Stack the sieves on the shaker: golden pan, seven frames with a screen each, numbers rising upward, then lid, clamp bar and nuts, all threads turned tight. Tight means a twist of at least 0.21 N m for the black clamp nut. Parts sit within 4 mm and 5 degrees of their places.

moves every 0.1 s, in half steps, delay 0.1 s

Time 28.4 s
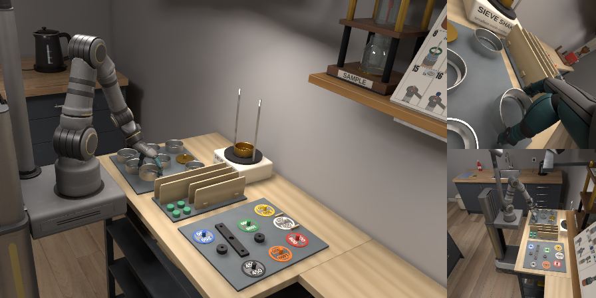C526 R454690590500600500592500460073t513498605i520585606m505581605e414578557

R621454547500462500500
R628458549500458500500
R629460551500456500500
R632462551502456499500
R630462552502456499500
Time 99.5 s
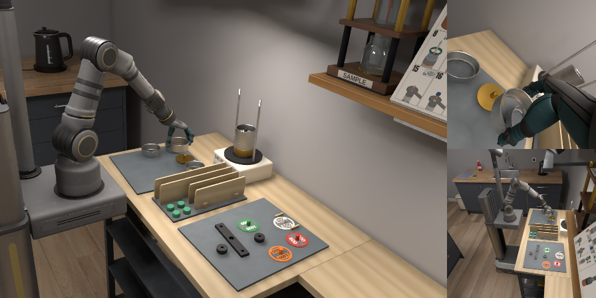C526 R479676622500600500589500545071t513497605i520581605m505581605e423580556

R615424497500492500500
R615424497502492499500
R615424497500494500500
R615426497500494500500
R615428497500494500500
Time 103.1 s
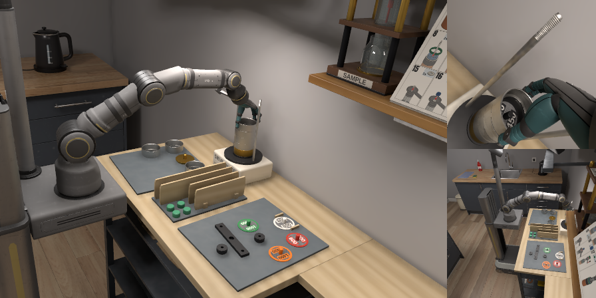C526 R540652624500600500583500556071t512497605i520581605m505581605e457603559

Rt499514501i500491501m500491500
R500498500t500505501i500497501m500497500
Rt500499500i500501500m500501500
Ri500502500m500502500
Rt500499500i500502500m500502500
R500496497t500499500i500502500m500502500
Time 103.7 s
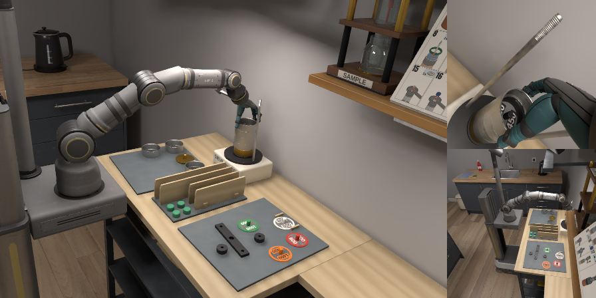C526 R540652624500600500583500556076t512494604i520583605m505583605e457603559

R500486497t501497499i499505499m500506500
R500476497t501496499i499505499m500506500
R500464500
R500458500i500501500
R500468500
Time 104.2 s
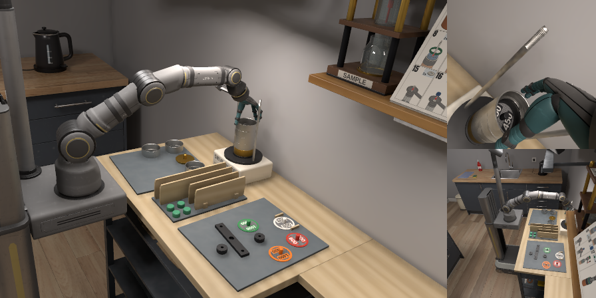C526 R539648624500600500583500556081t513490603i520590604m505589605e457603559

hold
hold
hold
hold
R492490488t500505501i500495501m500495500
R482484476500502500500t500511501i500489501m500489500
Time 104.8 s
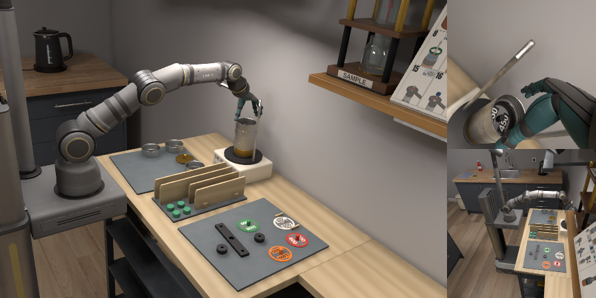C526 R539645624500600500583500556081t513489603i520589604m505589605e457603560

R459484448502506499500t500512501i500488501m500488500
R443496420503510497500t500513500i500489500m500488500
R443512396503516497500t500512500i500489500m500488500
R460526382502518496500t500512500i500489500m500488500
R495538379500522497500t500511500i500489500m500489500e460462447
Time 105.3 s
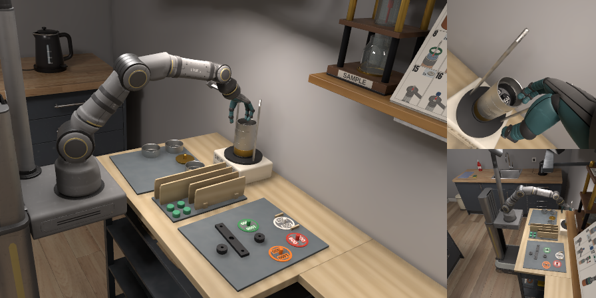C526 R531644610502600501586497550050t513508604i520571606m505571605e447589550

R527546380500524497500t500506500i500499500m500498500
R552552382502524499500t499500500i500498500m500498500
R565552385502524496500t500499500i500498500
R569554387502524496500t500507499i500494499m500495499
R569554387502526496500t500502500i500498500m500498500
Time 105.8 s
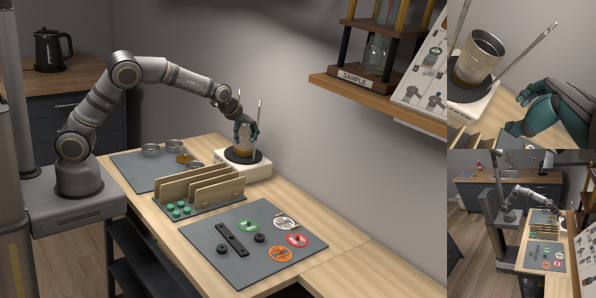C526 R538654586505600502593494535037t513514605i520563606m505564605e444585542

R569552387502526496500t500504500i500497500m500498500
R569552387500526494500t500499500i500501500
R569552389500524494500
R570552388499524496500
R570552388499526496500m500501500
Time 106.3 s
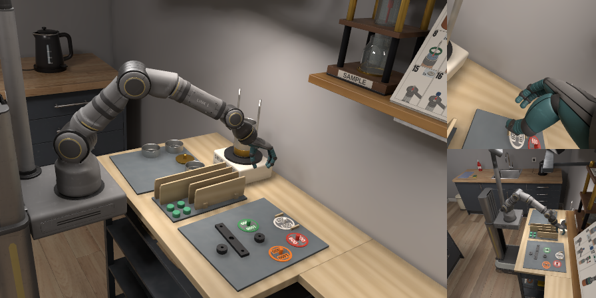C526 R552665563508600502598491518032t513517604i520562605m505561605e451591537

R570552388500526494500
R569552389500526494500
R569552389500524494500
R569552389500524494500
R569554389499524493500
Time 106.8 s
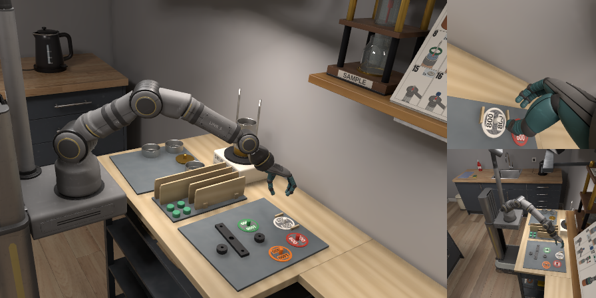C526 R567676539512599500599488500033t513517604i520562605m505562605e461602533

R566558395498524494500
R561562404498522494500
R543558430499518496500
R526550457
R512530480
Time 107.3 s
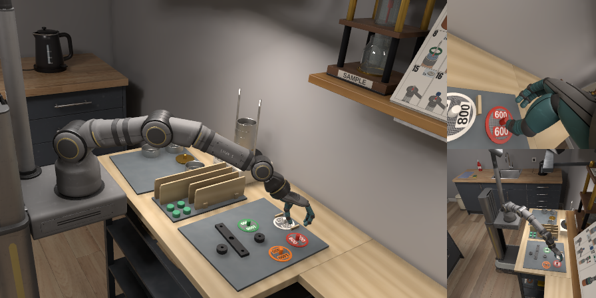C526 R579688520514599498598485485033t513517604i520562605m505562605e471622528

hold
R502504499
hold
hold
hold
hold
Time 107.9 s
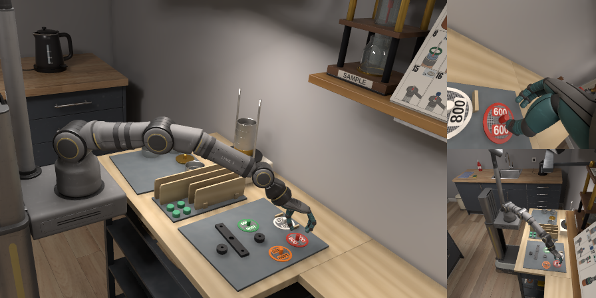C526 R580691518515599498597485483033t513517604i520562605m505562605e472627527

R498506501t500502500i500498500m500497500
R498514501t500504500i500495500m500495500
R498528501t500504500m500495500
R498534501t500504500i500495500m500495500
R498536501t500503500i500495500m500495500
R500530500t500503500i500495500m500495500
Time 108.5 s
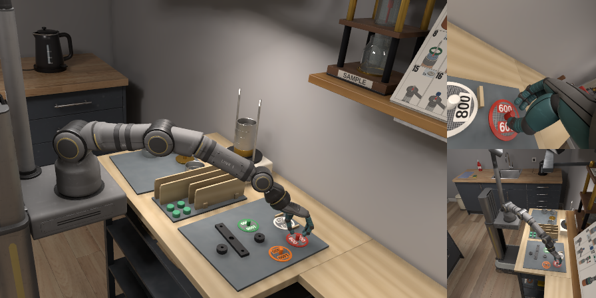C526 R580696518515599498597485483022t513521604i520556605m505556605e472628527

R500520500t500504500i500495500m500495500
Ri500495500m500495500
Rt500504500i500495500m500495500
Rt500504500i500495500m500495500
Rt500504500i500495500m500495500
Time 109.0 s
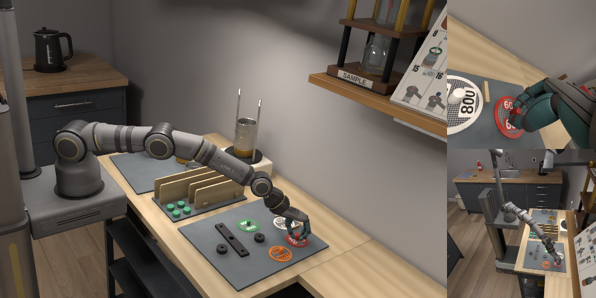C526 R580699518515599498597485483010t513526604i520549605m505548605e473631527

Rt500504500i500494500m500494500
Rt500501499i500499499m500499499
R498498501t500506498i499498498m500497498
R498486501t501510497i499497498m499496497
R496468508t501511496i499496498m499495497
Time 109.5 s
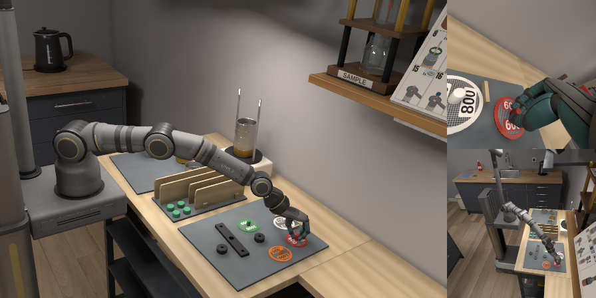C526 R580699518515599498597485483005t513528604i520546605m506546605e473631527

R483446530500494500500t501511497i499495498
R468432558500488500500
R453426584500482500500t500509497
R445426602500478500500
R438430610500476500500
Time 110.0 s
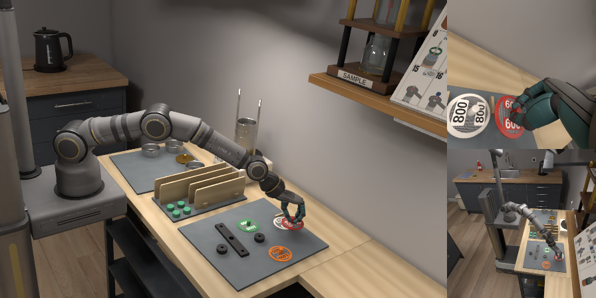C526 R574687528516599498598484490004t513529604i520545605m505546605e469618530

R437432614500476500500
R435432615498476501500
R438432615500476503500
R438434615500476503500
R437434614501474502500
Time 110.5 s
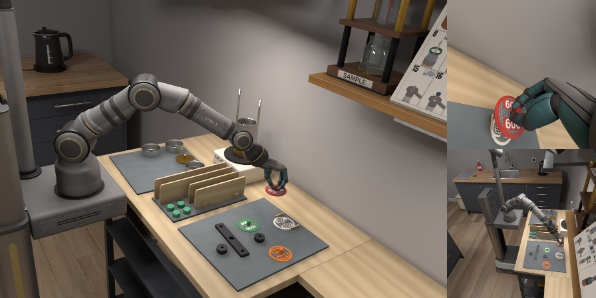C526 R562673551516599501598484507004t513529604i520545605m505545605e459599537

R437434614500474500500
R437434614500474500500
R438434615501476502500e456464513
R438434615501476502500e459470511
R439434614501476502500
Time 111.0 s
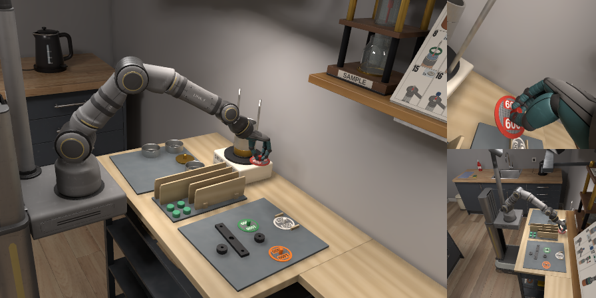C526 R549659576515599504596484525004t513529604i520545605m505545605e449589542

R438434615500476500500
R441434616500476500500
R443436619500474500500
R457444623500474500500
R477452627500474500500
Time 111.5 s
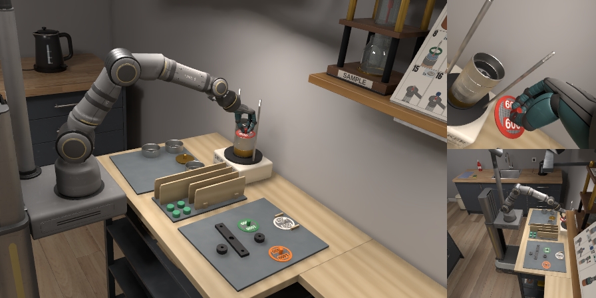C526 R536646600515599506590484541004t513529604i520545605m505545605e442585545

R507468623501476502500
R531486610501478502500
R536506577
R527520545500492500500
R513520518
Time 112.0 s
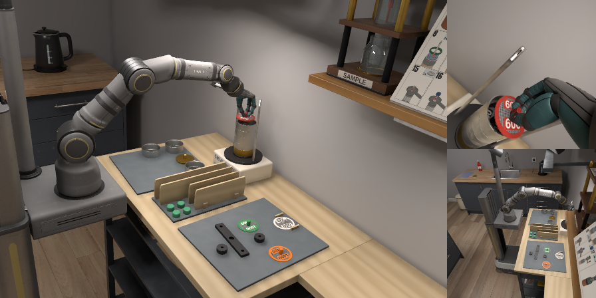C526 R538642622512599508583485554004t513529604i520545605m505545605e450593554

hold
R503502500502498499500
R502500499
hold
hold
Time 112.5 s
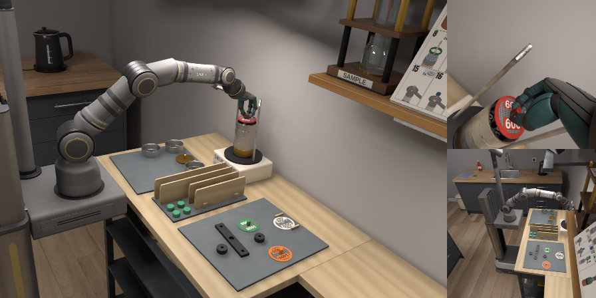C526 R540644624513599509582485556004t513529604i520545605m505545605e452596555

R497504497
R496510495
R496518495
R497526497
R499530498t499509497
R500532500
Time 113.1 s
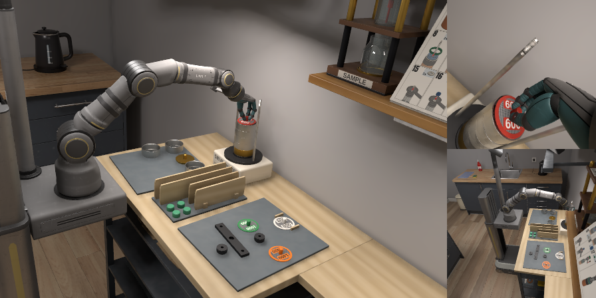C526 R539646623513599509582484555004t513529604i520545605m505546605e452595555

R502526499
R503520500
hold
R500506500
hold
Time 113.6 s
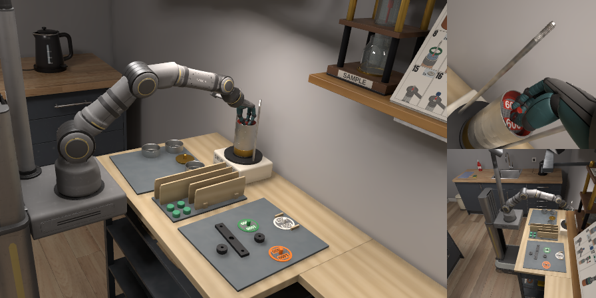C526 R539652624513599509582484556004t513530604i520545605m505546605e452596555

hold
hold
Rt500507498i499496499m500495498
R502498499t500502500i500499500m500498500
Rt500499500i500501500m500501500
R502498499t500499500i500502500m500501500
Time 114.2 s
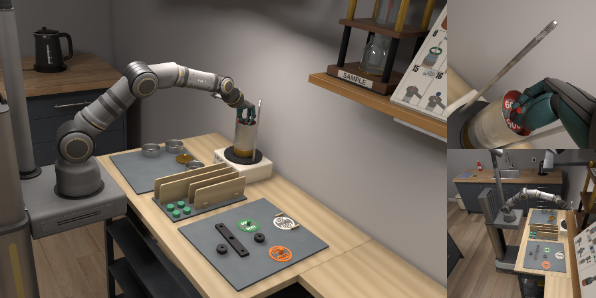C526 R539652624513599509582484556004t513529604i520545605m505546606e452596555

R500494500t500499500i500502500m500502500
R500488500t500498500i500503500m500503500
R500476500t500494500i500507500m500508500
R500468500t500490500i500512500m500512499
R502462499t500492500
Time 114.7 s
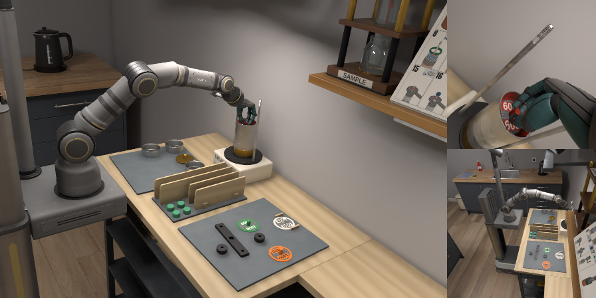C526 R539650624513599509582484556012t513526604i520550605m505551606e452596555

R502464499t500496500
R502474499i500503500m501502500
hold
hold
hold
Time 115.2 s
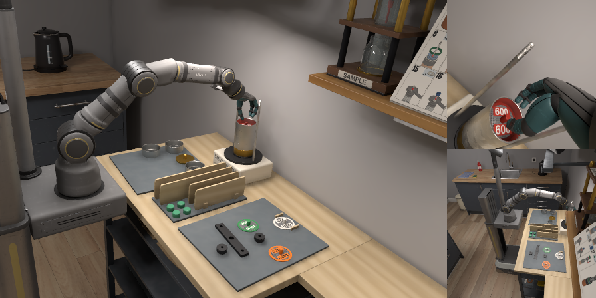C526 R539644624513599509582484556029t512518604i520560605m505560605e451595555

hold
R489492496500502500500t500494500i500506500m500506500
R471488493t500488500i500511500m500512500
R437494488498504501500t500484500i500516500m500516500
R406508485497504503500t500482500i499515500m500517500
R384524490498504504500t500482499i500517499m500517500
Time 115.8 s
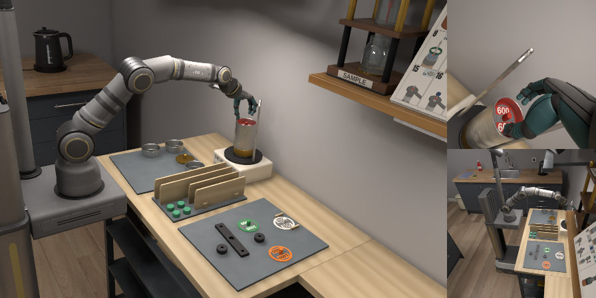C526 R535643623513599509582484555050t512508604i520571605m506571605e448591554

R375536501497504505500t500487499i500512499m500513500
R375548514
R377554525497500505500i500502499
R380558531
R382560534497500505500
